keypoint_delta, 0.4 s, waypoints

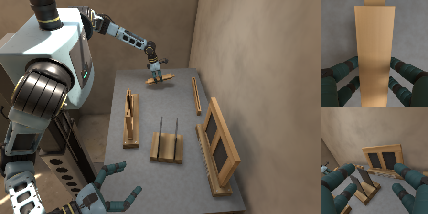R -75 523 233, 75 15 64, 59 30 -75, 59, tips 19 -38 131, 19 38 131, -19 38 131, -19 -38 131. L 9 804 1056, 25 97 -8, 9 -11 -99, 37, tips 18 26 130, 19 -28 131, -19 -28 131, -19 26 130. Base. Camera 880, 2 71 70, 100 -3 0

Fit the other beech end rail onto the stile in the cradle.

R500500500497499503502501496t500500500i500500500m500500500r500500500 L404495477590441487612441457t500477492i500538482m500539482r500464484 B500500500
